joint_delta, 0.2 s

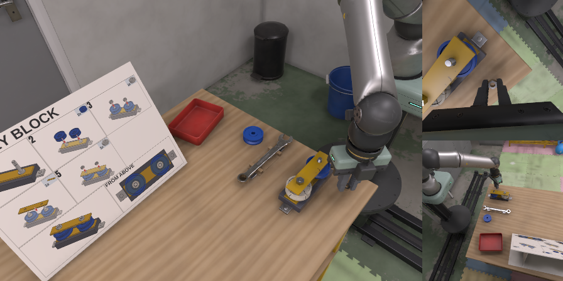R joints 22 51 52 93 -45 59 -5, 588 114 36, 0 0 -100, -75 66 0, 16. Torso joints 466. Camera 1095 220 662, -46 -52 -72, -70 71 -6

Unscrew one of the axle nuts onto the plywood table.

R487509481503496480565496 T501
